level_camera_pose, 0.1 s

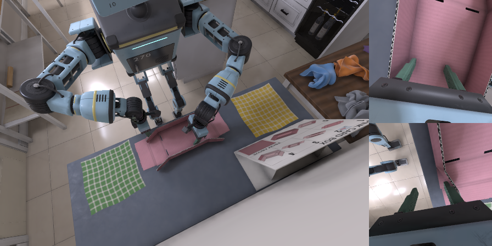R -243 781 365, -1 100 1, 41 1 -91, 65. L -9 801 328, -28 95 -13, -41 0 91, 70. Base. Camera 819, -5 89 45, 100 6 0
R439695341499600501541501409065 L498700332472595487459500591070 B500500500

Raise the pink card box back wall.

R444695338500600501541501409066 L498703332473595488459500591070
